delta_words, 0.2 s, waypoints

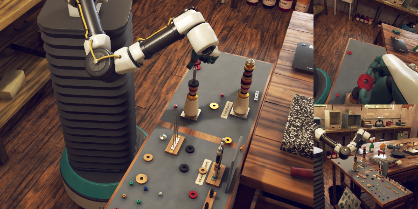R 140 790 1074, -26 95 20, 60 0 80, 20, tips 17 22 107, 17 70 108, 6 44 67, -10 41 60, -21 40 54. Base. Camera 1895, 1 67 74, 100 -1 0

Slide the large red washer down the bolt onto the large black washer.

R down 16 close 15t499502499i500495499m500500500r500500500l500501499 B500500500
